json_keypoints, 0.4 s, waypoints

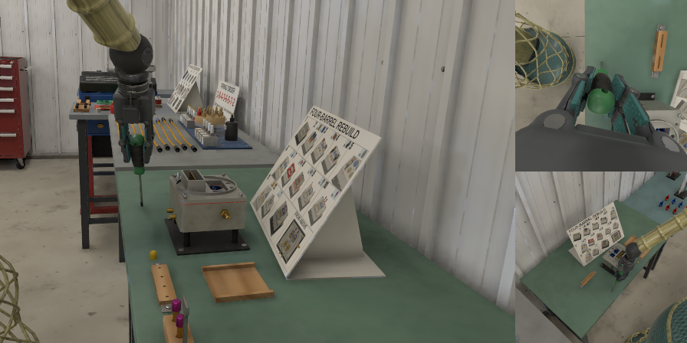R 497 153 156, -9 28 -95, 96 28 0, 31. Base. Camera 1010 -857 413, -21 94 -26, 97 24 6
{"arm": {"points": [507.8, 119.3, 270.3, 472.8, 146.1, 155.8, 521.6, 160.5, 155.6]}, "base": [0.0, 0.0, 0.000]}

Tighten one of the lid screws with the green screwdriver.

{"arm": {"points": [534.7, 132.6, 323.8, 506.8, 143.8, 207.2, 520.4, 158.5, 207.1]}, "base": [0.0, 0.0, -0.001]}
